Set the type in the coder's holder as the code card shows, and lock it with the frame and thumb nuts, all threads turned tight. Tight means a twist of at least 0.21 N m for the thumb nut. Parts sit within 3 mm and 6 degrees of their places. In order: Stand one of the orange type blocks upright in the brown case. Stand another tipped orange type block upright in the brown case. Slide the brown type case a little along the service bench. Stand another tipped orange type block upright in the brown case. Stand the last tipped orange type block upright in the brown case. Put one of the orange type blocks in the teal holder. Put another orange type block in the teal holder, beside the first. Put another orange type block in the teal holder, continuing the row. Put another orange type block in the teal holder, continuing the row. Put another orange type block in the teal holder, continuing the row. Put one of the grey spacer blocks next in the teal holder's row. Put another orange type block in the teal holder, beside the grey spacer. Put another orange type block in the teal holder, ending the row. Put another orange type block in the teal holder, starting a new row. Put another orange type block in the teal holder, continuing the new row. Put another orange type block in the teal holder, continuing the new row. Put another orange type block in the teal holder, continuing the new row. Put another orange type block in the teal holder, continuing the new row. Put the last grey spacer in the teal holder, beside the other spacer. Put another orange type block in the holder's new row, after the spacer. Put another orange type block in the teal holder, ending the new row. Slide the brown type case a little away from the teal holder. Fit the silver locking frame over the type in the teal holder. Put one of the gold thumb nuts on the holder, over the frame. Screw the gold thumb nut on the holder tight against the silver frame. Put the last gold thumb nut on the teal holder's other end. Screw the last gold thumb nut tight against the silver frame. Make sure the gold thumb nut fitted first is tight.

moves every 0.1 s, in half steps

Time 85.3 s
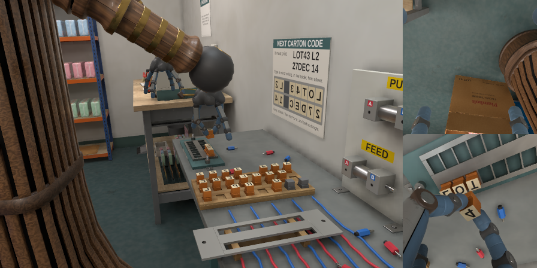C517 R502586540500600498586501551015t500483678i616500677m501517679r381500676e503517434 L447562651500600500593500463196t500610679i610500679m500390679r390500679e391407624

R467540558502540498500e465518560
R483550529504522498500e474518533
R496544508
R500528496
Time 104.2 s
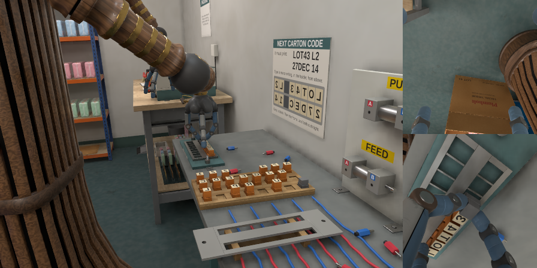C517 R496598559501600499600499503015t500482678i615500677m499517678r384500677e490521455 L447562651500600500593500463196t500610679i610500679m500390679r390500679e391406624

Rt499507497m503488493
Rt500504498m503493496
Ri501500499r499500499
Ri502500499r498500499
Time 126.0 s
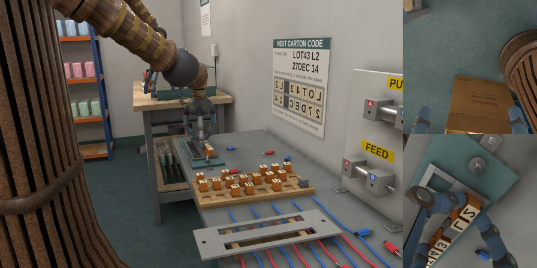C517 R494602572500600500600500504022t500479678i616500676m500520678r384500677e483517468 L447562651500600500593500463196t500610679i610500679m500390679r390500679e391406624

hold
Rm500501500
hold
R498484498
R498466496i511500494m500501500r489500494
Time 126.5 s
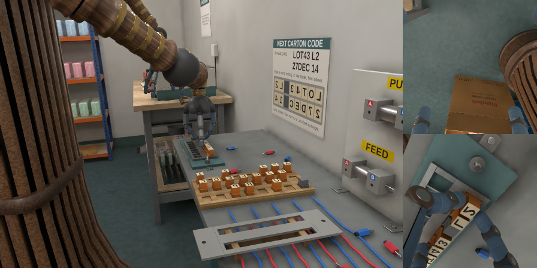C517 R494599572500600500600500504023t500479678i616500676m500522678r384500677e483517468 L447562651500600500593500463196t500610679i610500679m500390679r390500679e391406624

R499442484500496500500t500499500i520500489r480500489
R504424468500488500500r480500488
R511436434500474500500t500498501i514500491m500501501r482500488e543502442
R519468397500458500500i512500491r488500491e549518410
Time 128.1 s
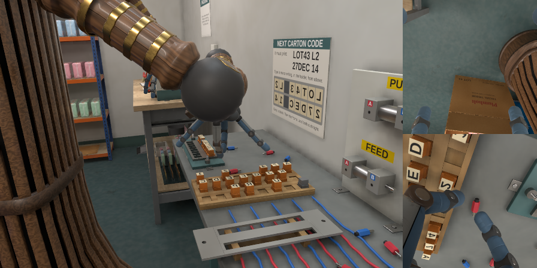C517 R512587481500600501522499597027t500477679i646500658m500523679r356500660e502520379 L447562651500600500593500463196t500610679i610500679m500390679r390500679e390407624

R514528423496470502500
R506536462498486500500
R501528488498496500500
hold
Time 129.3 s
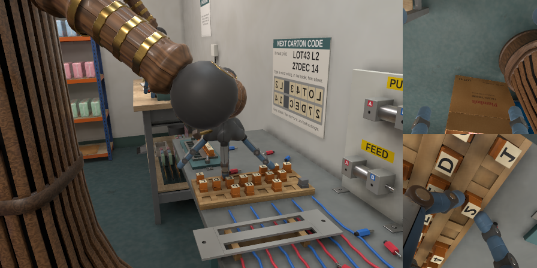C517 R514600473500600500511501599025t500478679i646500658m500522679r357500660e498521370 L447562651500600500593500463196t500610679i610500679m500390679r390500679e391407624

hold
R498500498t500506499m500494499
Rt500502499m500497499
Rt500506497i498500502m500490495r498500498
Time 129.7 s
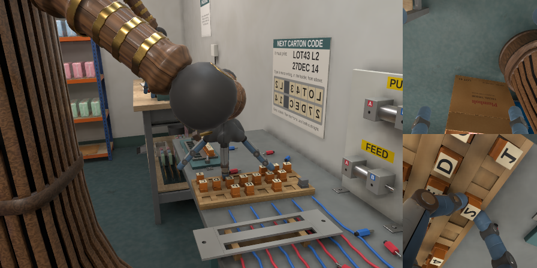C517 R514601473500600500511500599018t500482679i646500658m500519680r357500661e498521370 L447562651500600500593500463196t500610679i610500679m500390679r390500679e391407624

Rt500510494i493500506m500484491r502500502
Rt500513493m500480489r506500505
Rt500512493i492500506r508500506
R498486498i492500506m501481489r509500507
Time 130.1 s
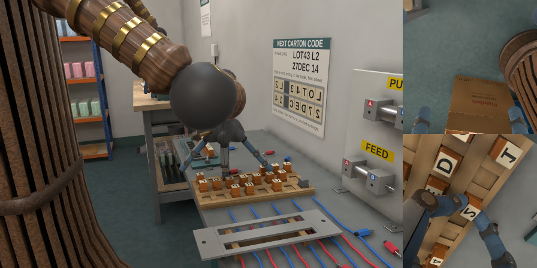C517 R514600473500600500511500599015t500483679i637500665m499518679r363500665e498521370 L447562651500600500593500463196t500610679i610500679m500390679r390500679e391407624

R496466498i492500506r508500506
R494446508500508500500i492500505r507500504
R489430521500520500500i492500505r504500502e517490523
R473442551500542500500i492500505r502500501e511510553
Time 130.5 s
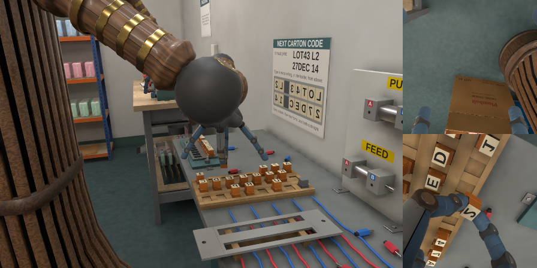C517 R512588476501600500523500597015t500483678i627500671m499518679r372500671e500519372 L447562651500600500593500463196t500610679i610500679m500390679r390500679e391407624

R462468580500564500500i492500504r507500504e498538584
R453486596500576500500e487554603
R453494598500578500500e479552607
R453498598500578500500i495500502r504500502e473546607
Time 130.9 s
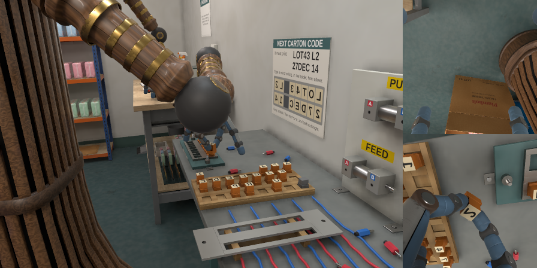C517 R503585498499600499572501569015t500483678i620500675m499518679r378500675e498529392 L447562652500600500593500463196t500610679i610500679m500390679r390500679e391407624

R453498598502580498500e471540607
R453498598502580498500e469534607
R453500596502578498500m502481489r502500501e467526604
R462520576502562498500e466520578
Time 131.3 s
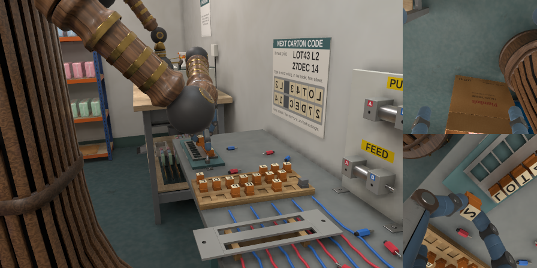C517 R493585519499600499599501517015t500483678i616500677m499518679r380500676e491537416 L447562651500600500593500463196t500610679i610500679m500390679r390500679e391407624

R476546549502540498500e470520545
R489554521502520498500e477518517
R496546504e484512501
R498528498
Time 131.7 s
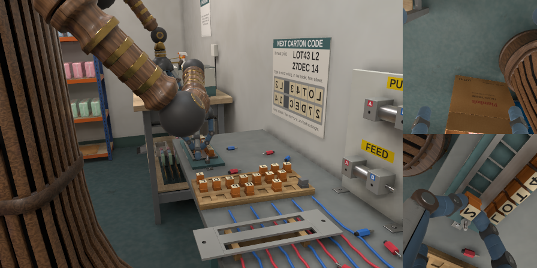C517 R491596524499600499600501503015t500483678i616500677m499518679r381500676e485540421 L447562651500600500593500463196t500610679i610500679m500390679r390500679e391406624

R498510498
R500502498
hold
hold
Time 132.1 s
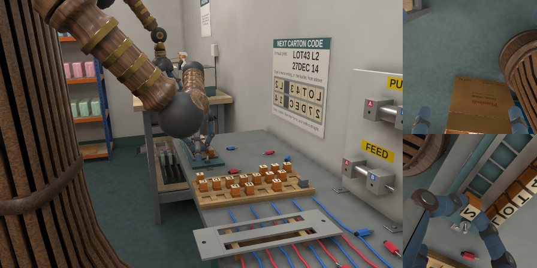C517 R491597524500600500600500504015t500483678i616500677m499518679r381500676e485541421 L447562651500600500593500463196t500610679i610500679m500390679r390500679e391407624

hold
hold
R498504498
R498508500
R496510500500498500500
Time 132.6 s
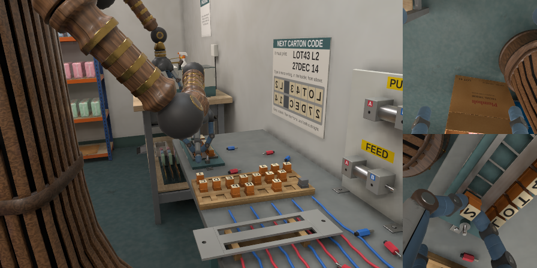C517 R491598524500600500600500504015t500483678i616500677m499518679r381500676e484541421 L447562651500600500593500463196t500610679i610500679m500390679r390500679e391407624

R496510498
R498510496
R498510498
R498510498
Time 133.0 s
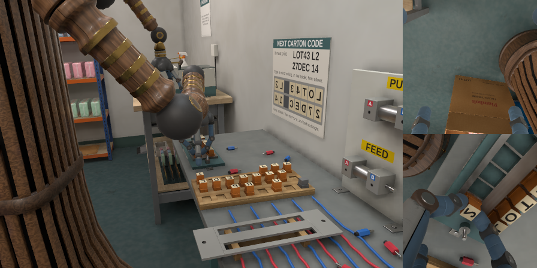C517 R491601524500600500600500504015t500483678i616500677m499518679r381500676e483542421 L447562651500600500593500463196t500610679i610500679m500390679r390500679e391407624

R498508498
R498504498
Rm503482489r501500500
hold
Rt499511494r502500500
R498498498500500500500
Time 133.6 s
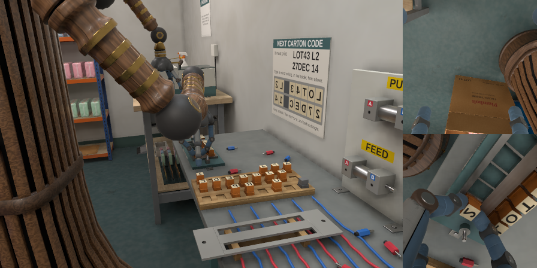C517 R491601524500600500600500504015t500483678i616500677m499517679r383500676e483542421 L447562651500600500593500463196t500610679i610500679m500390679r390500679e391407624

hold
hold
hold
Rt499509495m502485492r501500501
Rt500504498m501494497r501500500
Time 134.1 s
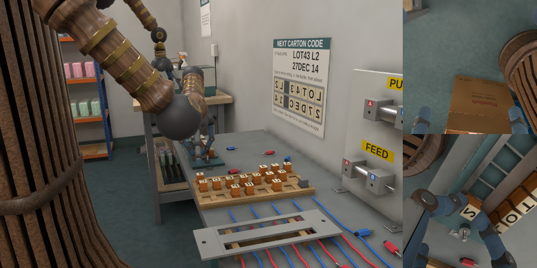C517 R491601524500600500600500504015t500483679i616500677m500517679r384500677e483542421 L447562651500600500593500463196t500610679i610500679m500390679r390500679e391407624

Rt500499500m500501500r500500499
Rt500499500m500501500r499500500
Rt500498500m500502500r499500500
Rm500503500
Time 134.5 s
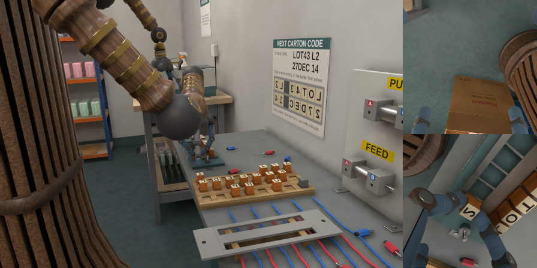C517 R491601524500600500600500504019t500480679i616500677m499518679r383500676e483542421 L447562651500600500593500463196t500610679i610500679m500390679r390500679e391407624

Rt500497500m500505500
Rt500497499m500506500
hold
Rm500507502
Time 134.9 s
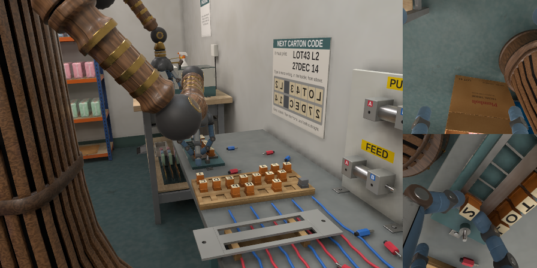C517 R491601524500600500600500504023t500477678i616500677m499519677r384500677e483542421 L446562651500600500593500463196t500610679i610500679m500390679r390500679e391407624

R500498498
R500484498t500501500m500508503
R502462496
R515436487500490500500i508500496m500502501r492500496
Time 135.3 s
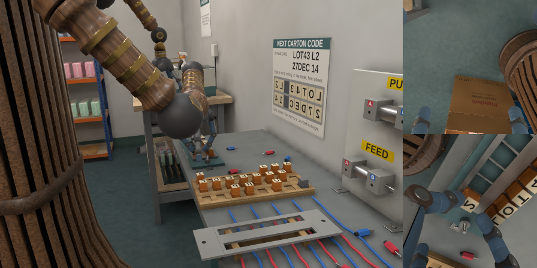C517 R491596524500600500600500506029t500478678i616500677m499527679r384500676e484541421 L447562651500600500593500463196t500610679i610500679m500390679r390500679e391407624

R533422474500476500500t500499501i517500491m500498500r481500490e543466488
R566442453500458502500i517500490m501497500r480500488e554456465
R593476435500442502500i516500489r483500488e555454443
R608494423500432500500i514500490r488500491e553452433
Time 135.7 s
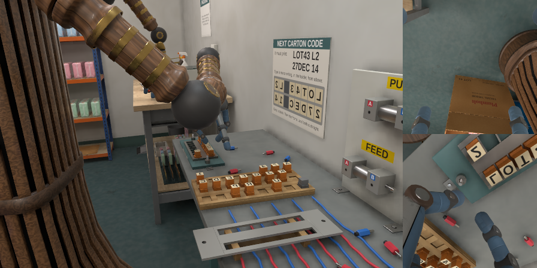C517 R508586513500600500591500541028t500477679i637500665m500524679r361500663e494533412 L447562651500600500593500463196t500610679i610500679m500390679r390500679e391407624

R610498421500430500500r491500493e549450434
R608498423498432502500i506500495e545446440
R608498425498432500500i502500498e541444446
R608498425500432500500i502500498r499500499e537444448
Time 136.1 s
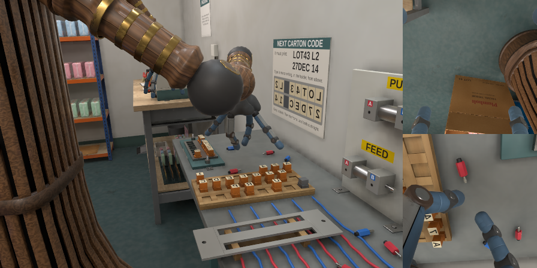C517 R532586496500600500558500582028t500477679i643500660m500524679r356500659e504522397 L447562651500600500593500463196t500610679i610500679m500390679r390500679e391407624

R606498425500432500500i504500496r498500498e532446452
R600506427500436500500e526452461
R589516434500442500500e519462473
R558528457500462498500i504500496
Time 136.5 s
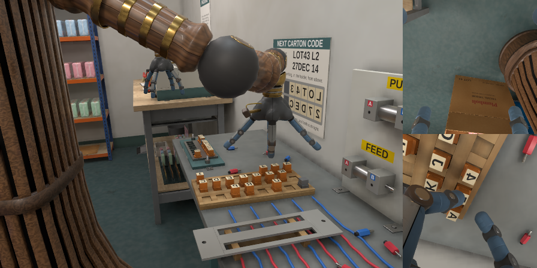C517 R554589481499600500515500599028t500477679i643500660m500524679r356500659e509512387 L447562651500600500593500463196t500610679i610500679m500390679r390500679e391407624

R525536481500484498500i503500497r497500497
R504524494
R498506498500500498500
hold
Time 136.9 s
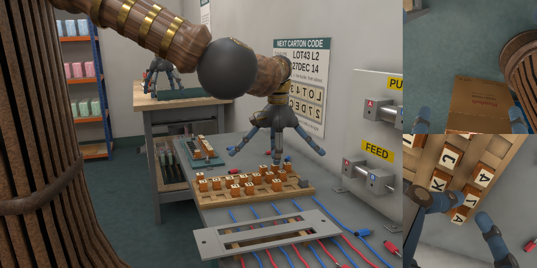C517 R555593480500600500511500599028t500477679i642500661m500524679r356500660e509512387 L446562651500600500593500463196t500610679i610500679m500390679r390500679e390407624

Ri503500497
R498500498
R498512498
R496526500i503500497
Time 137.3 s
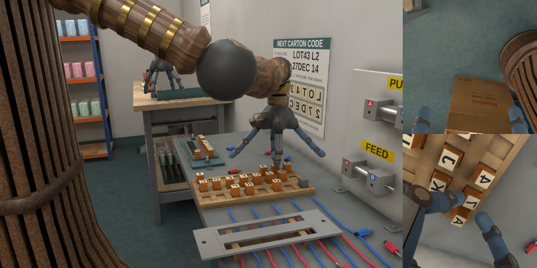C517 R555595480500600500511500599028t500477679i641500662m500524679r356500660e509513387 L447562651500600500593500463196t500610679i610500679m500390679r390500679e391407624

R496532500
R496530500t500503500i505500495m500497500r498500498
R496518500t500505500m500494500
Rt500506500m500494500
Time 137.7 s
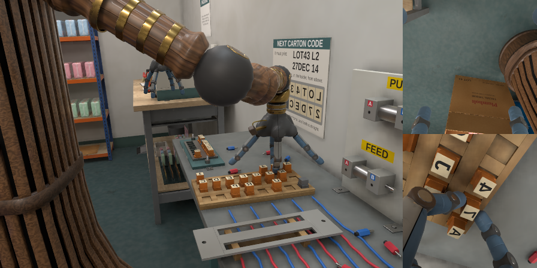C517 R555601481500600500511500599021t500480679i641500662m500520680r357500660e507516389 L447562651500600500593500463196t500610679i610500679m500390679r390500679e390407624

Rt500506500m500493499
Rt500502499i505500495m500496498
Rt500506496i503500497m500489494r499500499
Rt500510493i499500501m500483490r503500502
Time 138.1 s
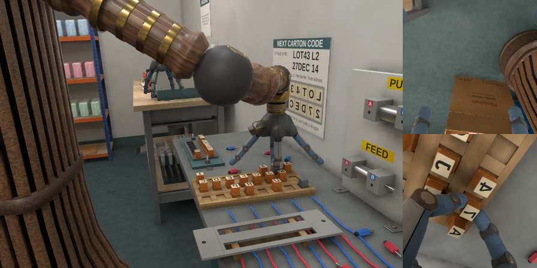C517 R555601481500600500511500599017t500482679i640500663m500518679r358500661e507516389 L447562651500600500593500463196t500610679i610500679m500390679r390500679e391407624

Rt500513492i496500504m500482489r507500505
R498496498t500512493i494500504m501482489r507500506
R498478498i493500505r504500503
R496458500500502500500i492500505m501482490r502500501e512480497
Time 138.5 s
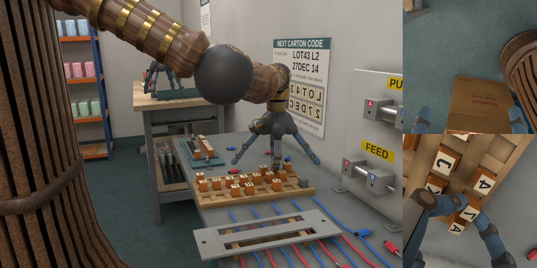C517 R555598481500600500512500599015t500483678i632500668m499518679r368500669e507515388 L447562651500600500593500463196t500610679i610500679m500390679r390500679e390407624

R482438509500510500500i492500505r502500501
R463430524500522500500i493500504m502482490r504500502
R436448547500538500500i493500504r506500503
R411476566500554500500i494500503r506500504e490528546
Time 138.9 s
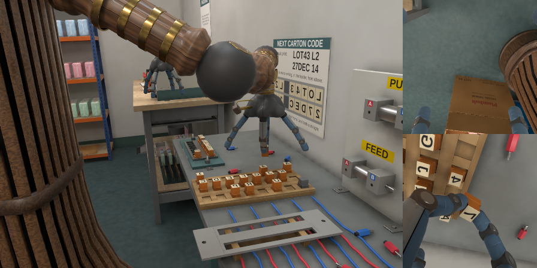C517 R545586488501600500533500594015t500483678i623500674m499517679r374500672e508514389 L447562651500600500593500463196t500610679i610500679m500390679r390500679e390407624

R396492577500562502500i495500502r507500504e481540557
R394496577500564502500i496500502e477544565
R394498577500564500500i496500502r502500501e471544569
R396498575500564500500i496500502r501500500e468542572
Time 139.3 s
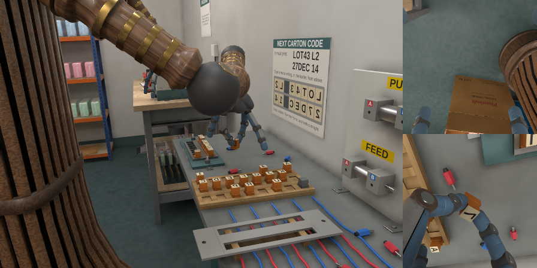C517 R522585506500600500574500567015t500483678i618500676m499518679r379500675e503523402 L447562651500600500593500463196t500610679i610500679m500390679r390500679e390407624

R394498575500562500500e466540576
R394498575500562500500m503482490r502500501e462538578
R396498577502564500500r503500501e458534582
R400500575502562500500e456530580
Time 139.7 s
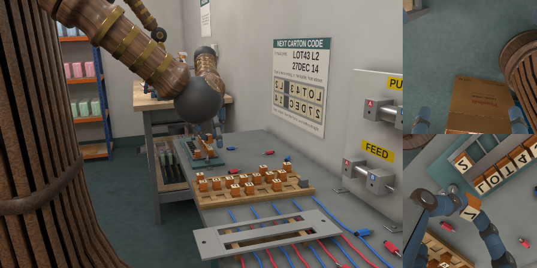C517 R499585523500600500597500524015t500483678i616500677m500518679r382500676e495532419 L447562651500600500593500463196t500610679i610500679m500390679r390500679e391407624

R419522556500548500500
R446546535500532500500r502500501
R471554517502516500500
R492546504
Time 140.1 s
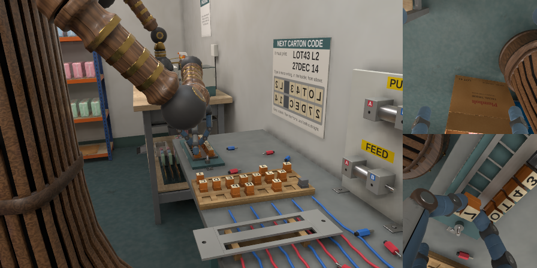C517 R489594531500600499600500503015t500483678i616500677m500518679r384500677e486538428 L447562651500600500593500463196t500610679i610500679m500390679r390500679e391406624

R500528496
hold
R498500498
hold
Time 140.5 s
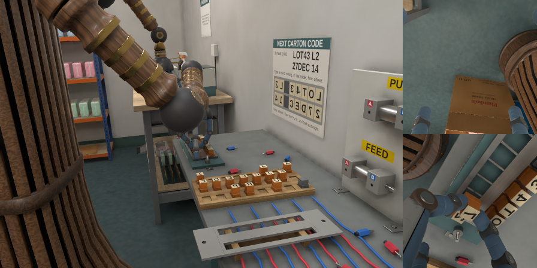C517 R489597531500600500600500503015t500483678i616500677m500518679r385500677e485539427 L447562651500600500593500463196t500610679i610500679m500390679r390500679e391407624

hold
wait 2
R498504496500502498500
R498508496500504498500
R498510498500504500500
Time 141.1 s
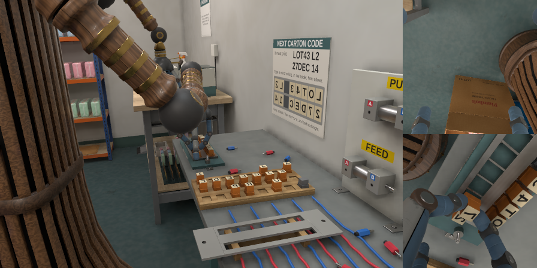C517 R489598530500600500600500502015t500483678i616500677m500518679r385500677e484540427 L447562651500600500593500463196t500610679i610500679m500390679r390500679e391407624

R500508498e504496502
R500508498
R500508498
R496510498
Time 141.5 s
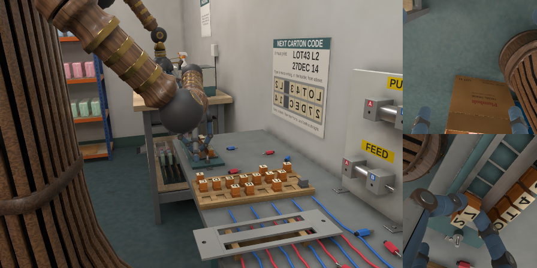C517 R490600530500600500600500501015t500483678i616500677m500518679r385500677e484540427 L447562651500600500593500463196t500610679i610500679m500390679r390500679e391407624

R498512498
R498510498
R498508498
R498498498500500500500
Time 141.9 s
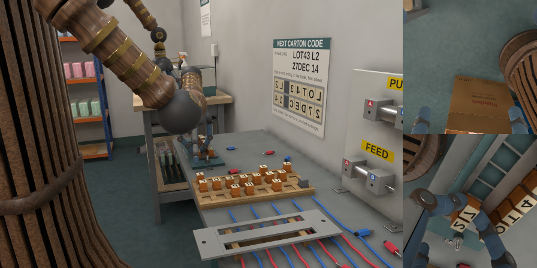C517 R489602530501600500600499501015t500482678i616500677m500517679r385500677e484540427 L446562651500600500593500463196t500610679i610500679m500390679r390500679e391407624

hold
R500500498
hold
hold
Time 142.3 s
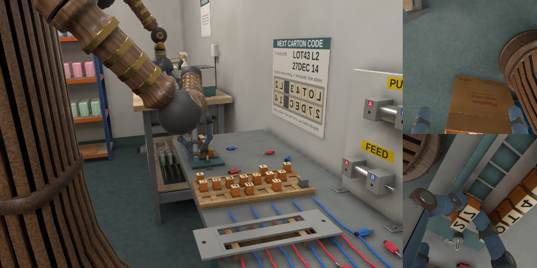C517 R489602530501600500600499501015t500482678i616500677m500517679r385500677e484540427 L447562651500600500593500463196t500610679i610500679m500390679r390500679e391407624

hold
Rt499511494m503484490
Rt500505497m502492496
Rt500499500m500501500
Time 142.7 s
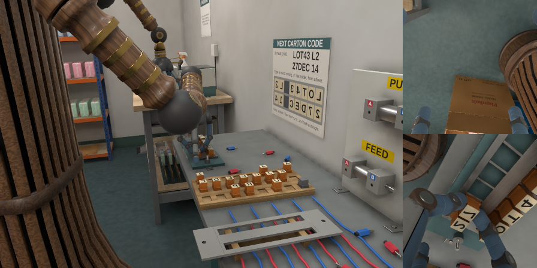C517 R489602530501600500600499501016t500481679i616500677m500517679r385500677e484540427 L447562651500600500593500463196t500610679i610500679m500390679r390500679e391407624

hold
Rt500499500m500502500
Rt500499499m500503500
Rt500498499m500505500
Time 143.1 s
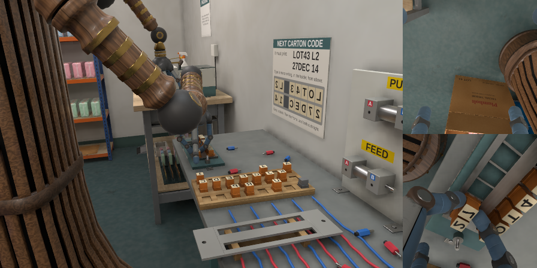C517 R489602530501600500600499501019t500479679i616500677m500517678r385500677e484540427 L447562651500600500593500463196t500610679i610500679m500390679r390500679e391407624

Rt500498499m500506501
Rt500498500m500507502
R500486498t500499500m500508503
R500466498t500501500m500509503
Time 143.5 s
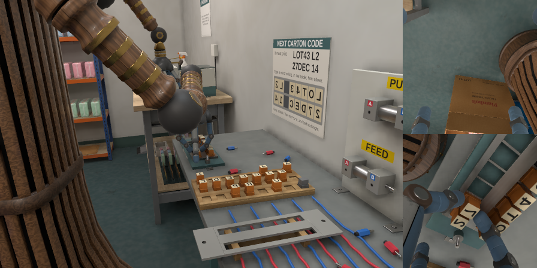C517 R490599530501600500600499501026t500477678i616500677m500523679r385500677e484540427 L447562651500600500593500463196t500610679i610500679m500390679r390500679e391407624

R501442486500494502500i502500499m500505501r498500499
R504422466500484502500i516500491m501500500r484500491e527482481
R511436436500466500500t500500501i519500489m500498500r480500488e530484451
R519468407500448500500t500499501i519500488r481500488e526490421
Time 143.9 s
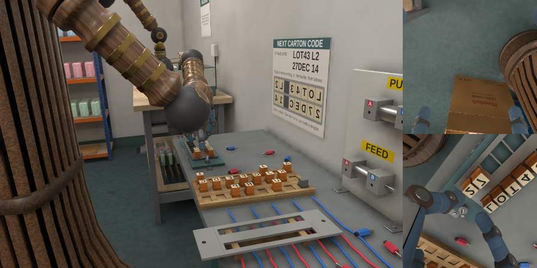C517 R492586521501600501598499520027t500478679i631500669m500524679r369500669e488538420 L447562651500600500593500463196t500610679i610500679m500390679r390500679e391407624

R524490387498438502500i515500489r486500490e521490401
R526498383498436502500i511500491m500499499r490500493e521484395
R526500383498434502500i507500494r492500494e521476393
R526500377496430502500i504500497e522466387
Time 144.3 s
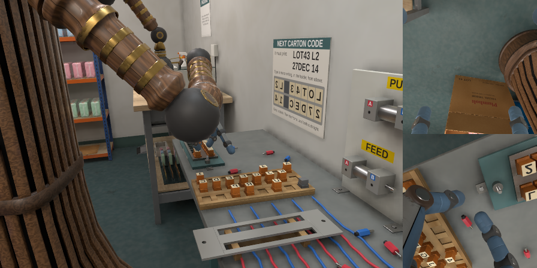C517 R498586496501600501576499565026t500477679i644500659m500523679r355500659e492535395 L447562651500600500593500463196t500610679i610500679m500390679r390500679e391407624

R524500373496428502500e520454383
R527500371496428502500e516444379
R526502373496430502500e510438382
R524512383498436502500e503438392
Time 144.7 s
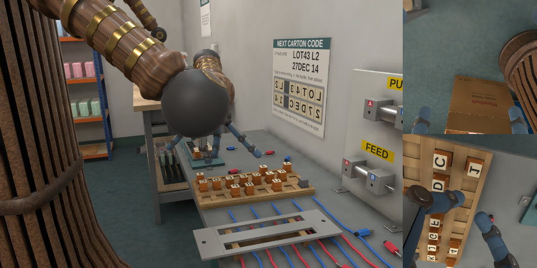C517 R504586468501600500532500595026t500477679i646500658m500523678r354500658e495524368 L447562651500600500593500463196t500610679i610500679m500390679r390500679e390407625

R519524403498448504500e496450414
R511532440498468502500
R503532476498488502500
R500520494
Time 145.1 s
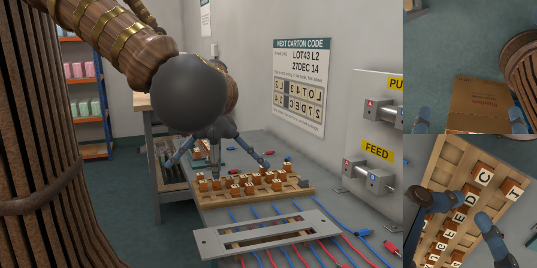C517 R506593458499600500512501599026t500477679i646500658m500523678r354500658e493517355 L447562651500600500593500463196t500610679i610500679m500390679r390500679e390407625

hold
hold
hold
R496514496500500498500
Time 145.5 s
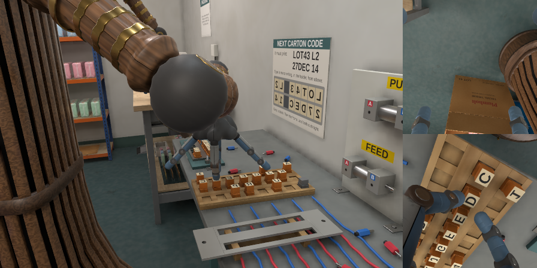C517 R506594458499600499512501599026t500477679i646500658m500523678r354500658e493517355 L447562651500600500593500463196t500610679i610500679m500390679r390500679e391407625

R496528498
R496532500502498498500
R496528498t500503500m500498501
R496516496t500505500m500496501
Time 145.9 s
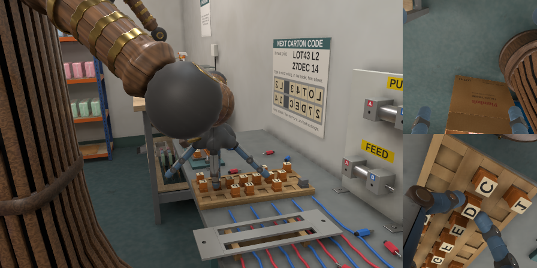C517 R505600458500600500511500599024t500479679i646500658m500522679r354500658e491520355 L447562651500600500593500463196t500610679i610500679m500390679r390500679e391407625

Rt500506500m500495500
Rt500506500m500494500
Rt500501499m500497498
Rt500505496i499500501m500490494r501500501
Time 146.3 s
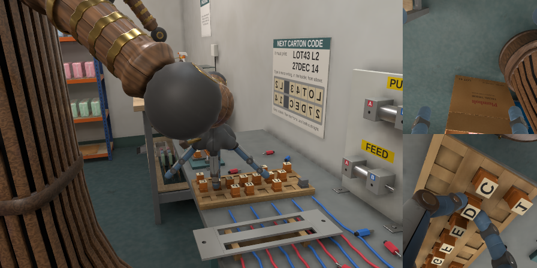C517 R505601458500600500511500599018t500482680i646500658m500519680r354500658e491520355 L447562651500600500593500463196t500610679i610500679m500390679r390500679e391407625

Rt500510494i495500504m500484491r505500504
Rt500513493i491500507m501482490r509500508
R498496500i492500506
R498478498i492500506r508500506
